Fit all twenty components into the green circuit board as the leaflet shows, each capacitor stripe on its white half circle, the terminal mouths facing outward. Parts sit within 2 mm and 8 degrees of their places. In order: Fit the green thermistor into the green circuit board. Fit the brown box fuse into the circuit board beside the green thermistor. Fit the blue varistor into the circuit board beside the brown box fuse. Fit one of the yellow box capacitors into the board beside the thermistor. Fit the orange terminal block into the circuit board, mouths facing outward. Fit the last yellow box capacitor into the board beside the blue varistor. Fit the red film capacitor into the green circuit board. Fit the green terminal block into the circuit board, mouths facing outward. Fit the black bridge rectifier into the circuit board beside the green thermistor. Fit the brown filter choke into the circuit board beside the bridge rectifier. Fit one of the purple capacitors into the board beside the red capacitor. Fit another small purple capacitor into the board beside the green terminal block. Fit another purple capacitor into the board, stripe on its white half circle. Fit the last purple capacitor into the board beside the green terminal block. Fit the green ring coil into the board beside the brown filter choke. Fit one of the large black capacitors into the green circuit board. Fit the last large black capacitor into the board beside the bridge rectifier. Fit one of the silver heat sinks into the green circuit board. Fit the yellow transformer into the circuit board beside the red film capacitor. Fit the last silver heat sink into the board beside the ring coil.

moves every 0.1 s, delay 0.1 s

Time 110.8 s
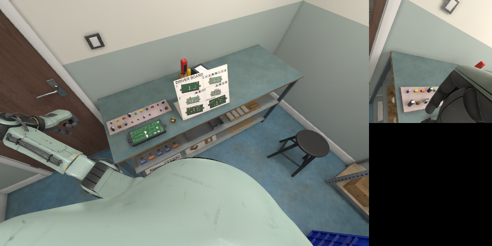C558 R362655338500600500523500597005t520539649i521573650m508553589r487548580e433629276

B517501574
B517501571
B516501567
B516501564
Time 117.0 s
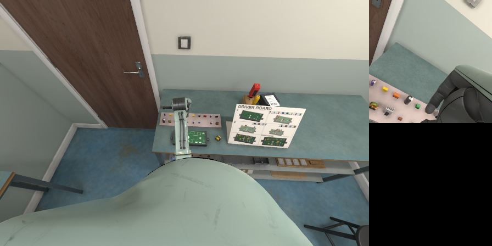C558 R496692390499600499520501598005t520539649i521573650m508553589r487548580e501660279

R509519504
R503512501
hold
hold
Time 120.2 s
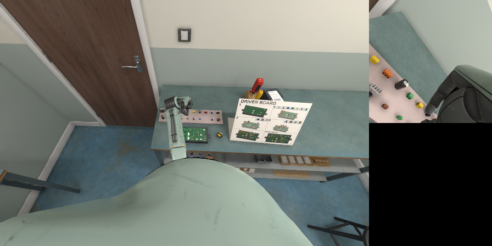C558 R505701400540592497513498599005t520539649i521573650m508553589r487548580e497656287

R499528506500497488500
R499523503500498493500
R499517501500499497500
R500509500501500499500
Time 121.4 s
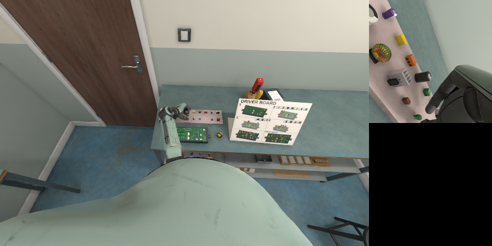C558 R505718402557582499508496600004t520540649i521573650m508553589r487548580e493654290

R500507500
hold
hold
R500500500
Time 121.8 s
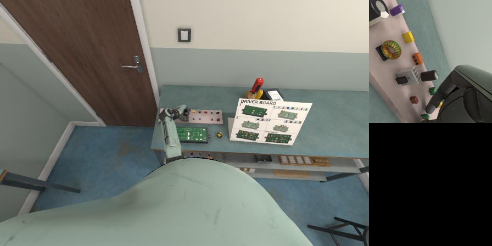C558 R505721402557582499508496600004t519540649i521573650m508553589r487548580e493654290

hold
Rt500503500i500499500
Rt500506500i500496501
hold
Rt500506500i501495500
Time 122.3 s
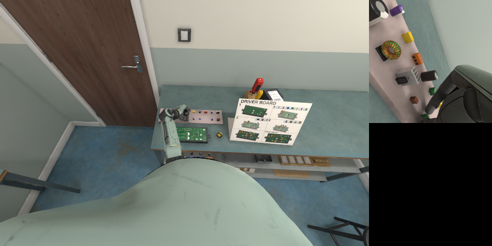C558 R505721402557582499508496600000t519543649i521571651m508553589r487548580e493654290

Rt500505500i501493500
Ri501493500
Rt500504498i501494498m500500499r500500499
Rt501508497i501491496m500500496r500500497
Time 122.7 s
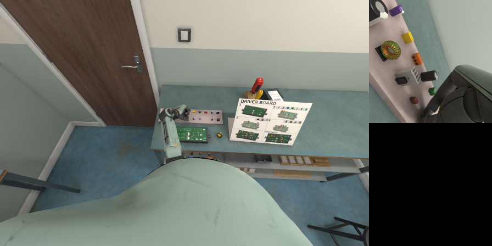C558 R505721402557582499508496600000t519547650i522567652m508553589r487548580e493654290

Rt501510496i501491496r500500496
Rt501511497i502490497m500500496
Rt501510497m500500496r500500497
Rr500500497
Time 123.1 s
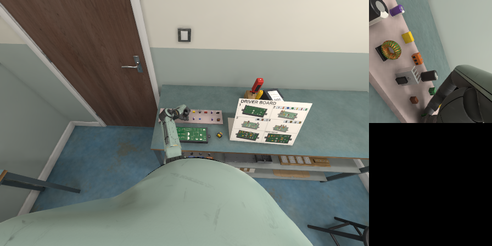C558 R505721402557582499508496600000t519548649i522567651m508553585r487548576e493654290

Rm500500496r500500497
R500499500i501489496m500500496r500500497
R500495500r500501497
R499489498m500500497r500501497
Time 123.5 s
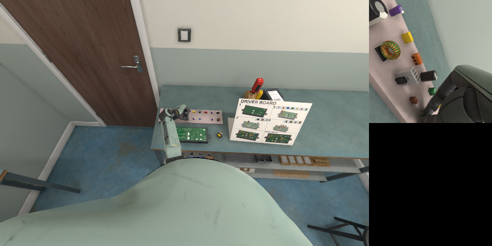C558 R505721402557582499508496600000t519548649i522566651m508553580r487549572e493654290

R495484488m500501497r500501497
R490482477
R484485464500501499500t502509497m500501498r500501498
R479490454500502499500
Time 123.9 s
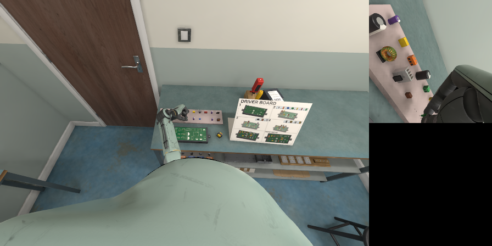C558 R503715396557582499508496600000t519547649i522566651m508554577r487550569e493657283

R478496451
R481499456500501500500i502490497r499501499
R489501473
hold
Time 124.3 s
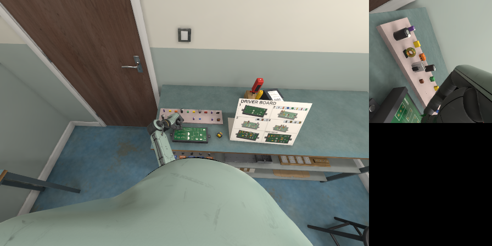C558 R494712375557582499509494599000t520547649i522566651m508554576r486551567e494663267

hold
R500500501
R499500500
hold
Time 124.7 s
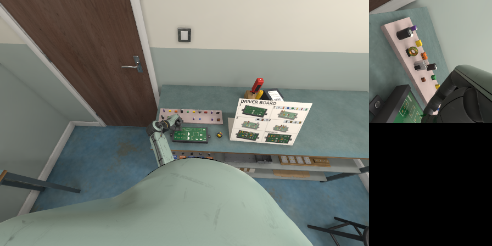C558 R493712374557582498510495599000t520547649i522566651m508554576r486551567e495663265

Re500493500
Re500487500
Re500486501
Re500488500
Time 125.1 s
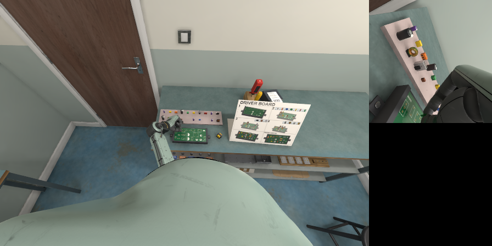C558 R493716374557582498510495599000t520547649i522566651m508554576r486551567e494664265

hold
R500499500501500500500
hold
hold
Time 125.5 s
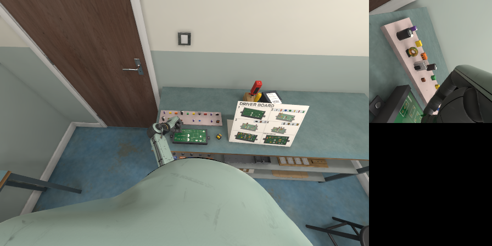C558 R493718375557582499510495599000t520547649i522566651m508554576r486551567e494663266

hold
R496502488
R492504477500501500500
R493506481
R497507492
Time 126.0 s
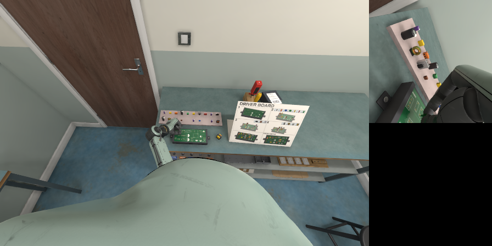C558 R491719369557582499510494599000t520547649i522566651m508554576r486551567e495664261

R499505498
hold
R500500500
hold
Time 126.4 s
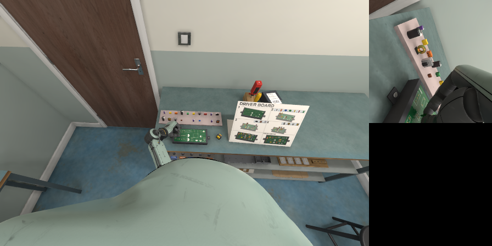C558 R490721367557582499511494599000t520547649i522566651m508554576r486551567e495664260

hold
hold
R500501501500501500500
hold
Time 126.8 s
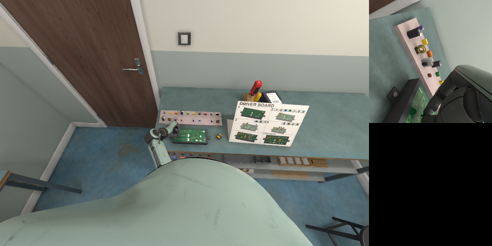C558 R490721367557582498511494599000t520547649i522566651m508554576r486551567e495664261

hold
R500500500
R500501500
hold
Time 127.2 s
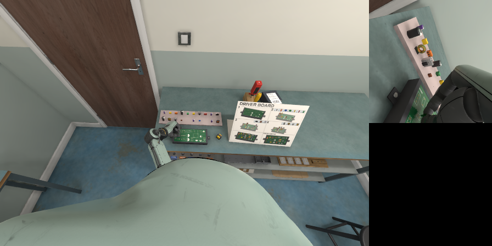C558 R490721367557582498512494599000t520547649i522566651m508554576r486551567e495664261

R500502500t503509497
R500503500
hold
hold
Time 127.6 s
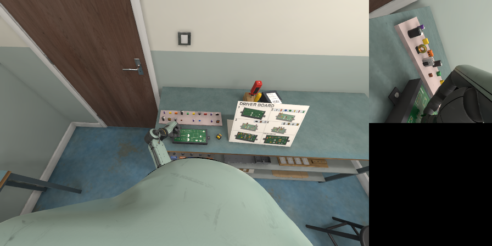C558 R490722368557582498512494599000t520547649i522566651m508554576r486551567e495664261

R501500499
R501499499
R500499500
hold
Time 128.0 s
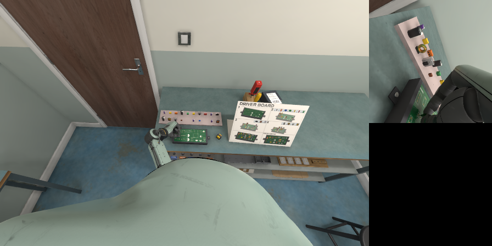C558 R490722367557582498512494599000t520547649i522566651m508554576r486551567e495664261

R500499501
R500499500
hold
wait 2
R500501500500499499500
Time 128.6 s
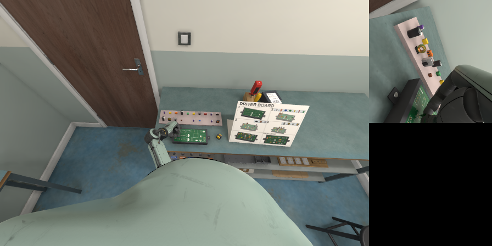C558 R490721367557582498512494599000t520547649i522566651m508554576r486551567e495664261

R500502500
R500503500
hold
hold
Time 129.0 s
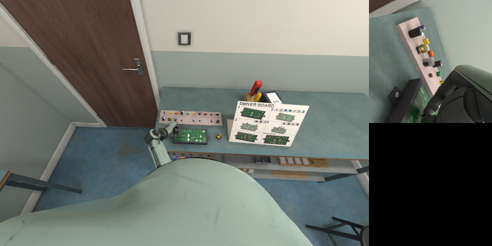C558 R490722368558581499511494599000t520547649i522566651m508554576r486551567e495664261

R500500500
R500499500
R500498500
hold
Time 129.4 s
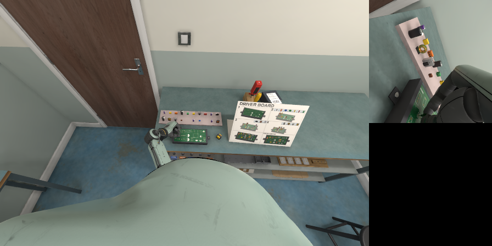C558 R490721367558581498511494599000t520547649i522566651m508554576r486551567e495664261

hold
hold
hold
R501499500500499501500
hold
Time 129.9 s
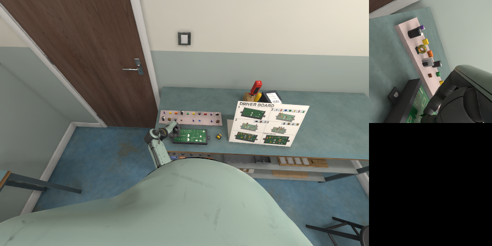C558 R490721368558582499510494599000t520547649i522566651m508554576r486551567e495664261

R500500500
hold
R500501501
R500502500
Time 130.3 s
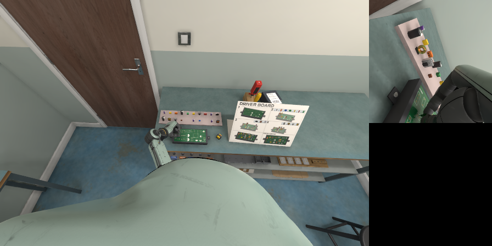C558 R490721368557582499510494599000t520547649i522566651m508554576r486551567e495664261

R500503500
hold
hold
R500500500
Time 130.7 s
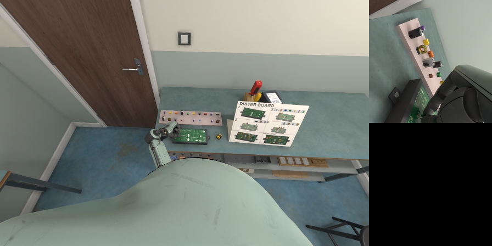C558 R490722368557582499510494599000t520547649i522566651m508554576r486551567e495664261

R500499500
R500498500
hold
hold
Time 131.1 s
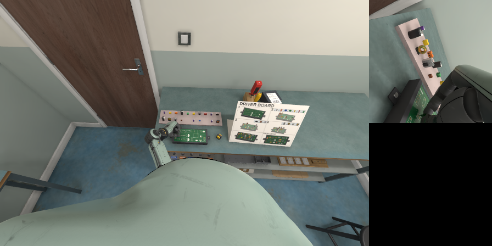C558 R490721368557582499510494599000t520547649i522566651m508554576r486551567e495664260

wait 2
R500500500501499499500
R500502500
R500503500500500500500
hold
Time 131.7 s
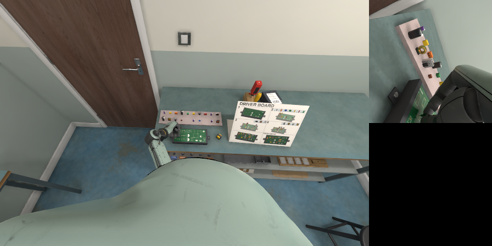C558 R490722368558581500509493599000t520547649i522566651m508554576r486551567e496664260

hold
hold
R500501499
hold
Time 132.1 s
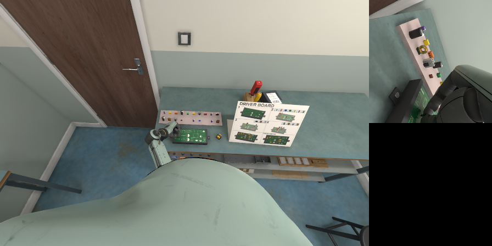C558 R490722368558582500509494599000t520547649i522566651m508554576r486551567e495664260

hold
hold
R500502500
R500503500
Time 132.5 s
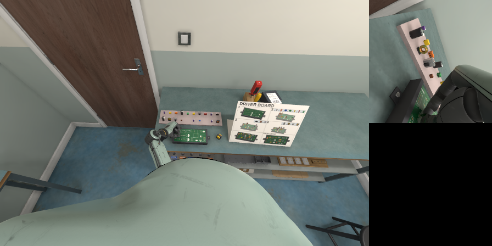C558 R490722368558582500509494599000t521547649i522566651m508554576r486551567e495664260

hold
hold
Rt501504499i500495498
Rt501500500i500499500
Rt500499500i500501500
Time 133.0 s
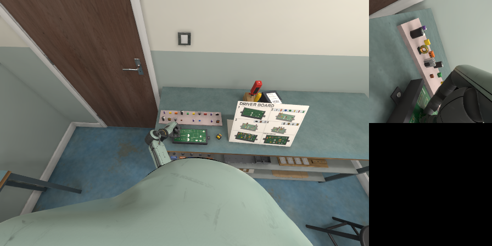C558 R490723368558582500509494599000t520547649i522566651m508554576r486551567e495664261

hold
Rt500499500i500501500
Rt501498500
Rt501494500i500505499m500500501r500500501
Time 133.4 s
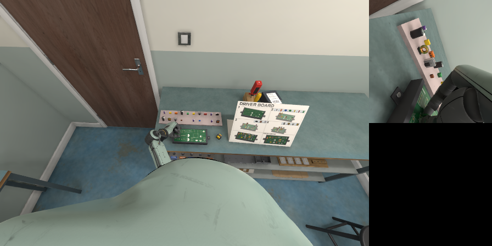C558 R490723368558582500509494599000t520546649i522568651m508554576r486551567e495664261

Rt500493500i499506499m500501504r500498506
Rt500493500i499506499m500499508r501497508
Rt500494500i499502500m500496507r501497508
Ri500499500m500498507r500499507
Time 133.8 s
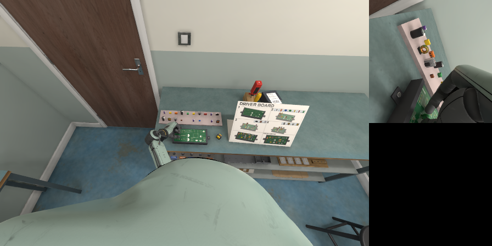C558 R490723368558582500509494599003t519542648i522572650m508554578r486550570e495664260

Rt501496501m500500506
R501496500
R501489500500499500500t502498501i500499500r500500501
R500485503500495500500t501503500m500500501
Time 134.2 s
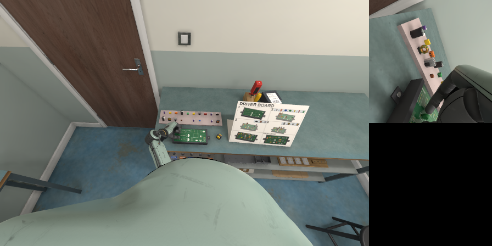C558 R490722368558582500509494599007t519536649i521572650m508552588r486548579e495664260

R501486508500489499500t500504500m500500501
R502491511500483499500t499504500r500500501
R502496514499479498500
R502499515499476498500
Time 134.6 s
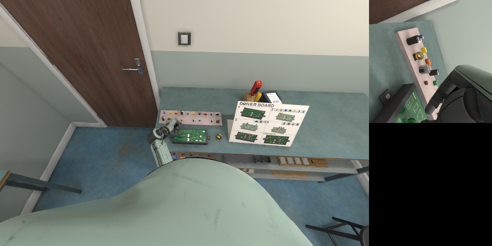C558 R491717370558581507497494600004t520539649i521572650m508552589r486548579e498665257

R503501515500475499500
R504501514501477499500
R503500514501479498500
R503500513500480498500
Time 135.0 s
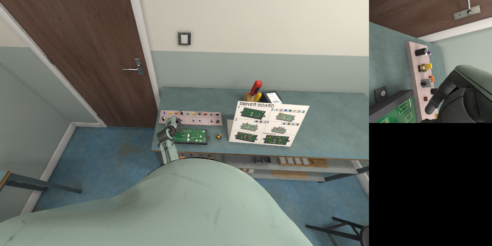C558 R492717378554580528458496591003t519541649i521572650m508552590r486548580e501665254

R503500512500481499500
R503500511501483500500
R503500511501483499500
R503500511501483499500
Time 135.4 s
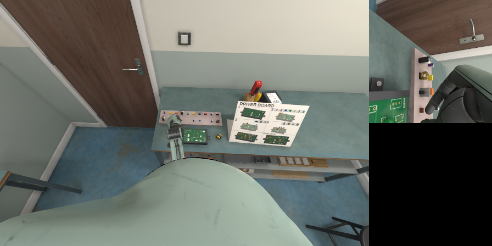C558 R492717384547578541436497577003t519541649i521572650m508552590r486548580e502665255

R503500511500483499500
R503501511500483499500
R504500513501482499500
R504500513501481499500
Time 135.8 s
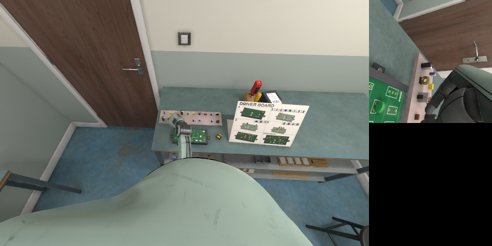C558 R493717390534577554417498555003t519541649i521572650m508552590r486548580e503665260

R504500514501479499500
R505500515501478499500
R504500515501480499500
R503502512501484499500
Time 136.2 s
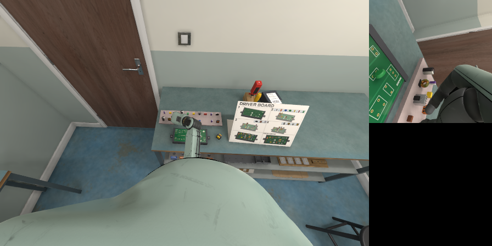C558 R494717397517575564404499526003t519541649i521572650m508552590r486548580e506662271

R503504508500488499500
R502505505500492500500
hold
R500501501
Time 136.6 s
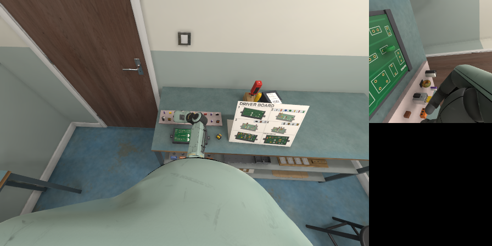C558 R495718401505574567400500507003t519541649i521572650m508552590r486548580e509659280

hold
hold
R500503500500500499500t500499500i500501500
R500507500t500497500i499502500
R500508500
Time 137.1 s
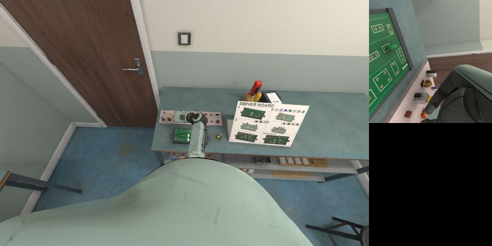C558 R495719401504574567400500507003t519541649i521572650m508552590r486548580e510659281

R500508500
R501511500i500501500
R501514500
R500513500
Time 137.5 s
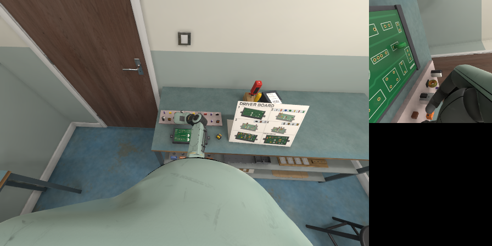C558 R495723401505574567400501506006t519538649i521574650m508553590r486548580e510658282

R500509500
R500505499
hold
hold
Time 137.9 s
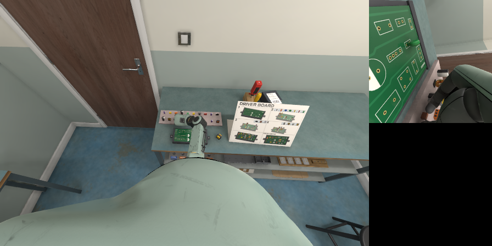C558 R495727401505574567400501507006t519538649i521574650m508553590r486548580e510658283

hold
Rt500502500i500499500
Rt500506500i500496500
hold
Rt500505500i501495500
